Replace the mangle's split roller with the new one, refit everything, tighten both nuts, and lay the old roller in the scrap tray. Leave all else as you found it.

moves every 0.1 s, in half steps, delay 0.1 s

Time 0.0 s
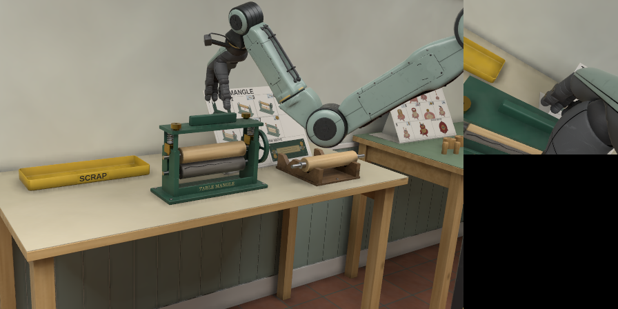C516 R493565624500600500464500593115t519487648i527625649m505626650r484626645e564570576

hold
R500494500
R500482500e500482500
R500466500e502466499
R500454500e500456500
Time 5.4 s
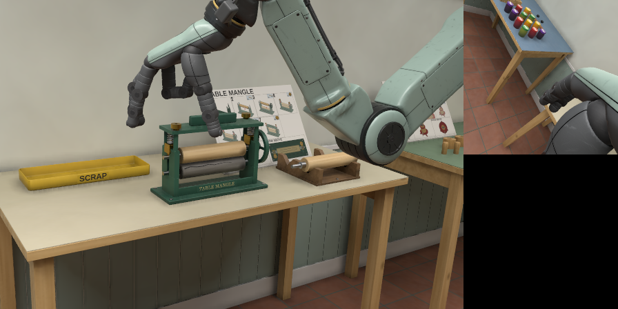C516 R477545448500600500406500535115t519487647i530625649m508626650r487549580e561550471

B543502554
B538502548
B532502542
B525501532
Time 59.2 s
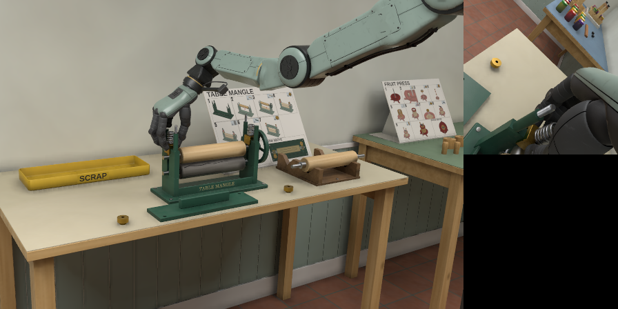C516 R460598623495599511416502446021t520537648i531577650m508576650r487548576e544534574

Rr500500497
Rr500501497
Rr500501497
hold
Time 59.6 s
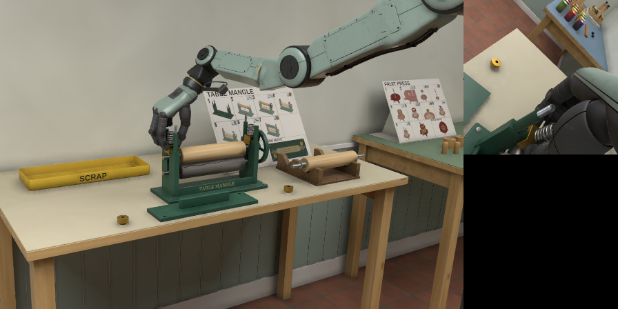C516 R460598623495599511416502446021t520537648i531576650m508576650r487549573e544534574

R500496500r500501497
hold
hold
Rt502514496r500501498
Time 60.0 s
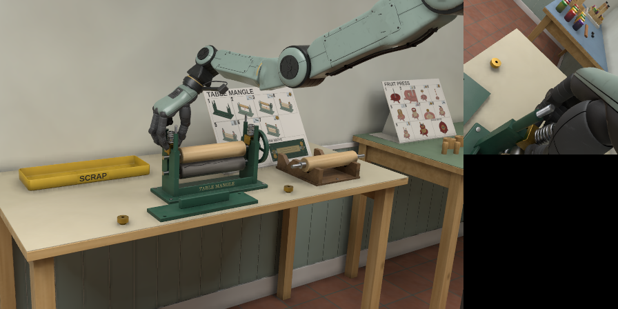C516 R460598623495599511416502446021t520537648i531576650m508576650r487550569e544534574

hold
R500492500
R501482499
R501472499
R500464500
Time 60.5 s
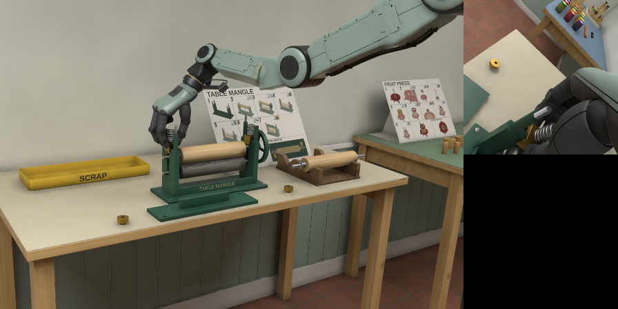C516 R460596623495599511416502446021t520537648i531576650m508576650r487551567e544535574

R500448500
R499426499
R490422496500504500500
R471432489500514500500
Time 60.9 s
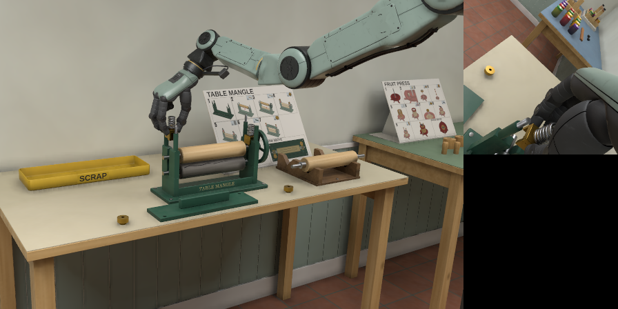C516 R460585623495599511416502446021t520537648i531576650m508576649r487551567e544534574

R451472484499524499500
R434524482500530500500
R430562475500534500500
R435576469500536500500
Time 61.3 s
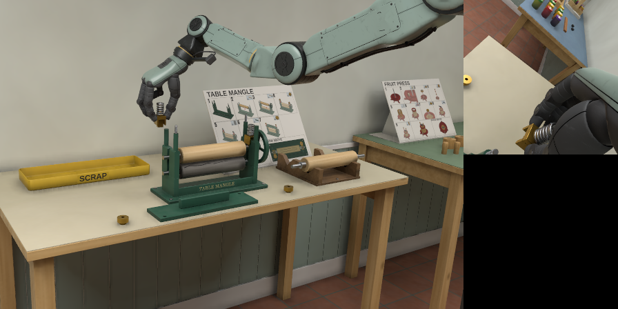C516 R450579620497599511408502461021t520537648i531576650m508576649r487551567e539532571

R444578460501536501500
R453580450501536501500
R464582442501536501500
R474580434501536501500
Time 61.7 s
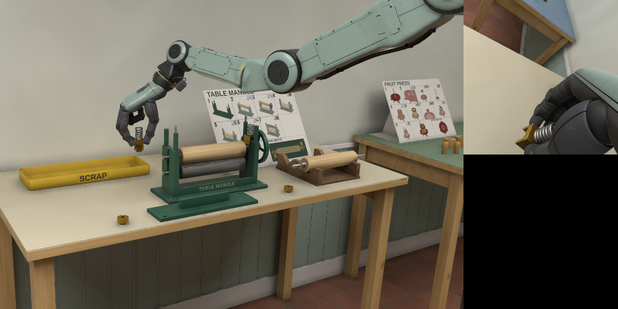C516 R438596611501599511401502488021t520537648i531576650m508576649r487551567e535537561

R481580430501536501500
R485580428501534501500
R489574442501526501500
R495568468501514501500
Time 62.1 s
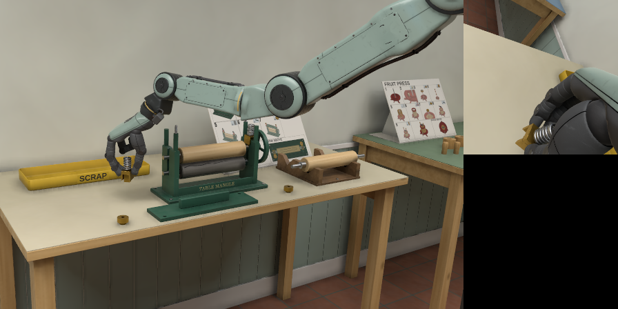C516 R433614596504599510401502515021t520537648i531576650m508576649r487551567e536549548

R500550489
hold
R500502500
hold
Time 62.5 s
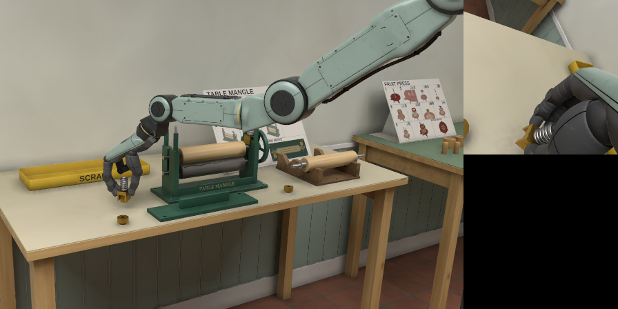C516 R432624592504599510402502521021t520537648i531576650m508576649r487551567e535550545

hold
hold
hold
R501500501
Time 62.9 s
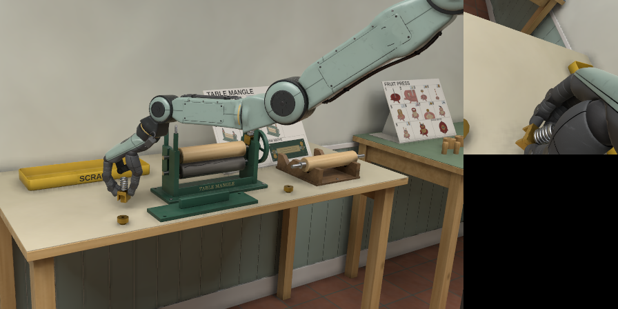C516 R432624592504599510402502521021t520537648i531576650m508576649r487551567e535550545

hold
Rt500514496i499493498m499494498r500501500
hold
R500500500
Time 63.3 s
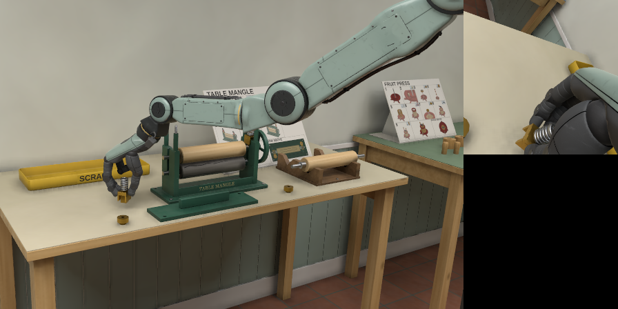C516 R432624592504599510402502521021t520537648i531576650m508576650r487551567e535550545

R501502499
R500516497504500498500
R501532496508498497500t501511497i499495498m500495498
R500526497507496498500t500504499i500498499m500498499
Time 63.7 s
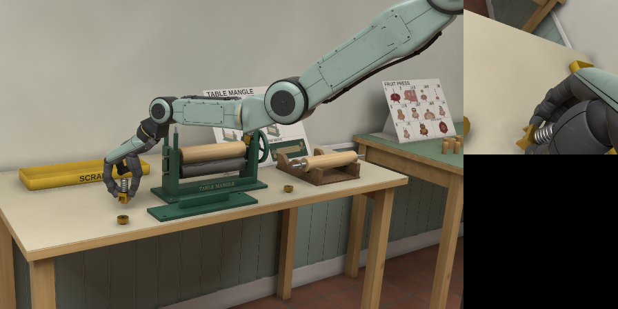C516 R432626592505599511402502521021t520537648i531576650m508576650r487552567e535550545

R499512499t500499500i500501500m500501500
R499502499
R501500499t500499500i500501500m500501500
Ri500501500m500501500
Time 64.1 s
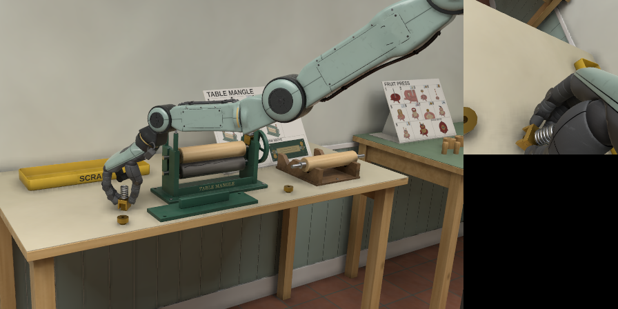C516 R432630592505599515402502520024t519535649i531578650m508578650r487552567e534549544

R500500500t500497500i500503500m500503500
Rt500493500i500507500m500507500r500498503
Ri500506500m500506500r500497507
Rr500497508
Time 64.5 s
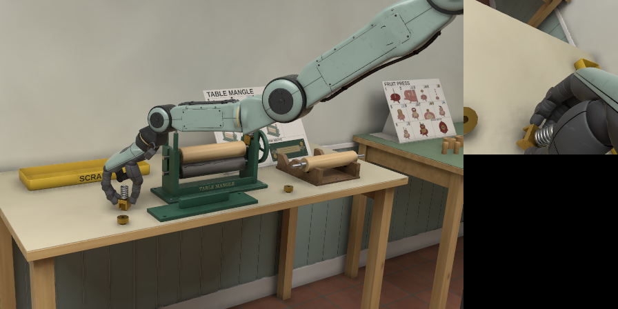C516 R432630592505599515402502520030t519532649i531581650m508581650r487552568e534549544

Rr500498508
R500496500t500503500i500499500m500498500r500499507
R500474500t500504500i500496500m500495500
R501450499
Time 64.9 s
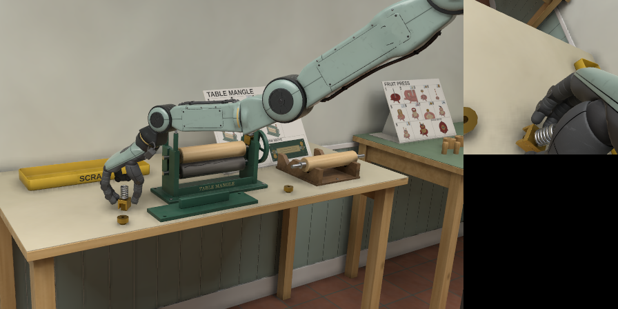C516 R432630592505599515402502520037t519528649i531585650m508585650r487548578e534549544

R504428498i500499500m500499500
R510416501t500499500i500500501m500499500
R526424505500498500500t500501500i500499500m500499500
R544438509500494500500t501507498i499496499m500496498r500501497
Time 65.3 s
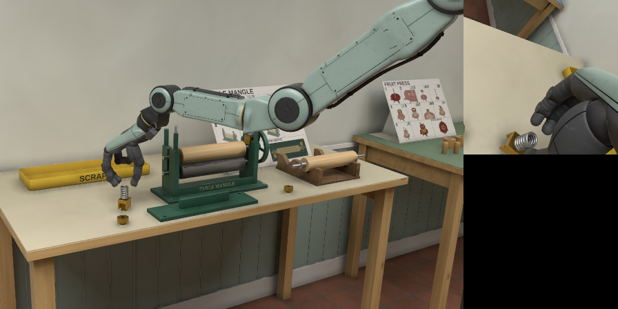C516 R433615592504599515402501519031t519532649i531582650m508581650r487548580e538554542

R561450511499492499500t500501500i500498500m501500500r500501500
R580458515499490499500m500501500
R591468515499488499500m500502501r500500501
R598474516500488497500
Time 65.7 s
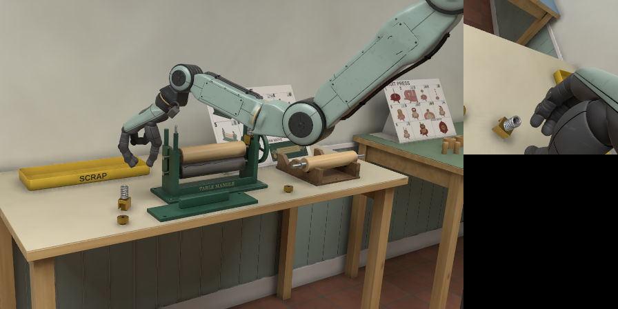C516 R446603594503599515401500514027t520534648i531580650m508579650r487549579e548563542

R598478519500488497500
R598480521499488499500
R597478526499486499500
R596478533500486497500
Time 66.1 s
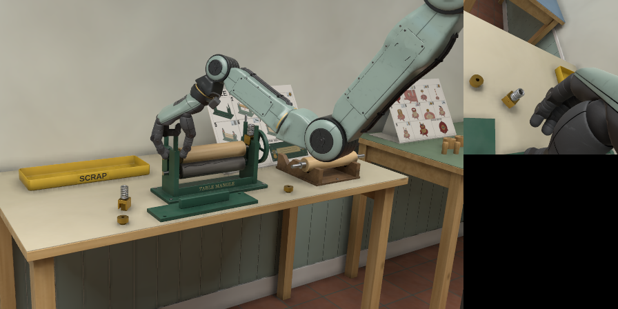C516 R468597598500599516400500504029t519532649i531580650m508580650r487549579e561571542

R592478543500486497500
R586478551499486499500
R581478560499486499500
R574476567500486497500
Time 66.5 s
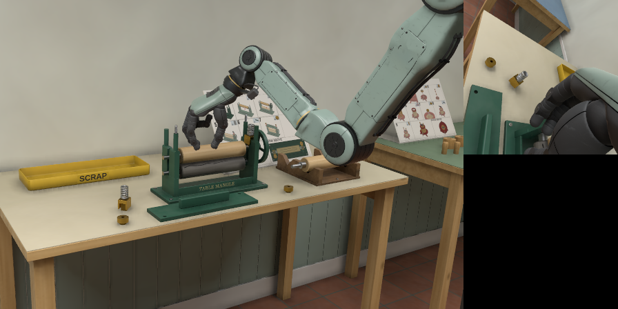C516 R488592606498599517400500493029t519532649i531580650m508580650r487549579e570573547

R567476575500486497500
R557476582499486499500
R550478586500488500500
R545478589501488499500
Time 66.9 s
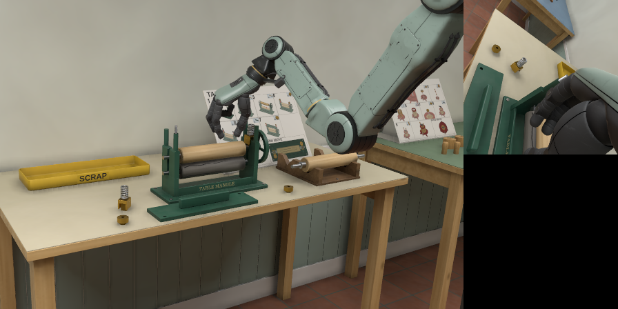C516 R503587622497599516402500482029t519532649i531580650m508580650r487549579e574568558

R542476589501488499500
R542476589500488500500
R541478591501488501500
R539478589503488500500
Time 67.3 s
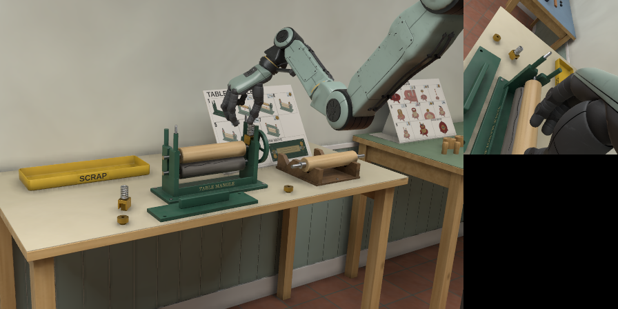C516 R513582643495599516404500473029t519532649i531580650m508580650r487549579e575557574

R535490577501490499500
R521516545
R509532520503498500500
R502522504
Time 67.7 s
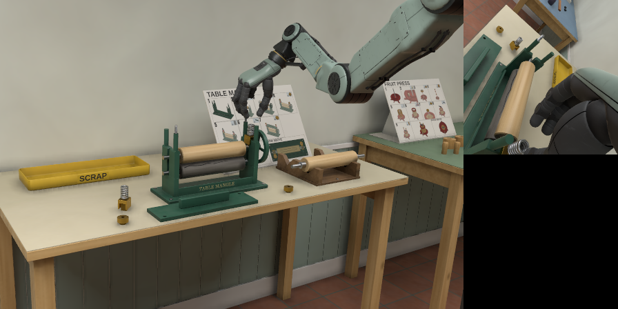C516 R520581659494599516406500466029t519532649i531580650m508580650r487549579e577545586

hold
hold
hold
R497516500499500501500
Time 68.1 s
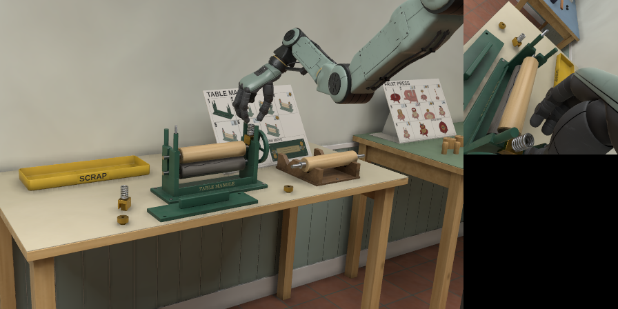C516 R520583660494598517406500465029t519532649i531580650m508580650r487549579e578545586

R497532500t500502500i500497500m500498500
R499532501t500505500i500494500m500495500
R500524500i500493500m500495500
R500512500500500500500t500504500i500493500m500495500
